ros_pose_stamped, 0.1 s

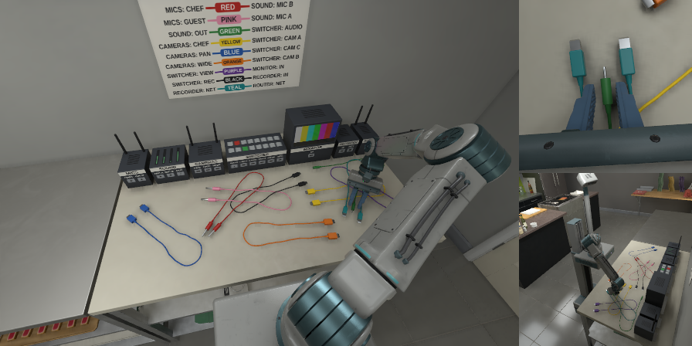R 414 -320 22, -34 25 -91, 61 79 -1, 23. Base. Camera 1 134 738, 66 -13 -74, -20 -98 0
pose: {position: {x: 0.4138, y: -0.3198, z: 0.0223}, orientation: {x: -0.314, y: -0.924, z: -0.067, w: 0.206}}
gripper: {position: 0.0226}
base: {forward: 0.0000, left: 0.0000, turn_left: 0.000}

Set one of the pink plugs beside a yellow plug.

pose: {position: {x: 0.4139, y: -0.3199, z: 0.0372}, orientation: {x: -0.315, y: -0.924, z: -0.067, w: 0.206}}
